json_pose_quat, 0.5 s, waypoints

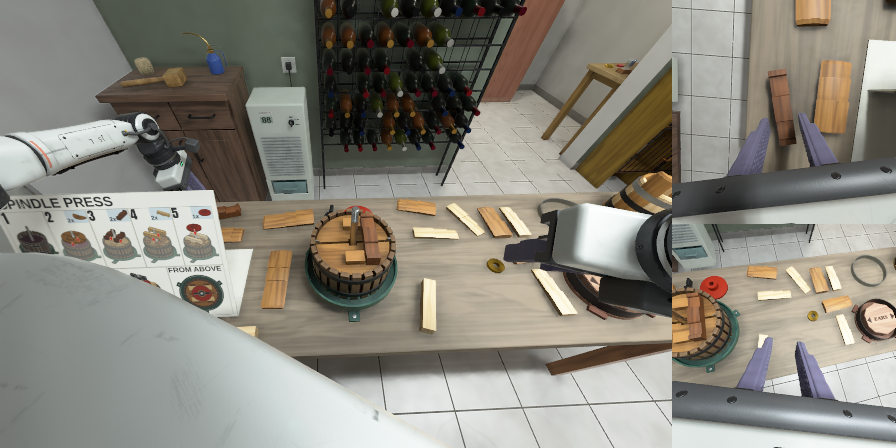R 412 -135 291, 53 8 -85, 14 -99 0, 36. L 433 602 52, 11 -14 -98, -76 -65 0, 44. Base. Camera 140 33 569, 58 27 -76, 43 -91 0
{"right": {"position": [0.412, -0.135, 0.291], "rotation": [0.021, -0.959, -0.066, -0.276], "gripper": 0.036}, "left": {"position": [0.433, 0.602, 0.052], "rotation": [0.038, 0.904, -0.417, 0.080], "gripper": 0.044}, "base": [0.000, 0.000, 0.000]}

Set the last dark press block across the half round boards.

{"left": {"position": [0.435, 0.599, 0.029]}}
